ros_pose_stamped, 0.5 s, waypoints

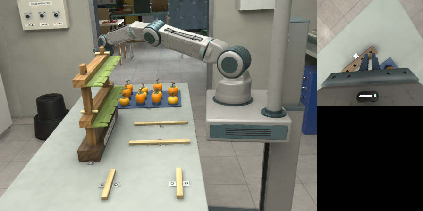R 733 -357 99, 19 -10 -98, -47 -88 0, 9. Base. Camera 162 1263 581, 16 -92 -36, -99 -15 -5
pose: {position: {x: 0.7335, y: -0.3572, z: 0.0991}, orientation: {x: 0.965, y: -0.239, z: 0.105, w: 0.026}}
gripper: {position: 0.0095}
base: {forward: 0.0000, left: 0.0000, turn_left: 0.000}

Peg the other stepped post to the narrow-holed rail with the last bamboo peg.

pose: {position: {x: 0.6962, y: -0.2429, z: 0.2513}, orientation: {x: 0.948, y: -0.210, z: 0.239, w: 0.007}}
gripper: {position: 0.0005}
base: {forward: -0.0001, left: 0.0000, turn_left: 0.000}
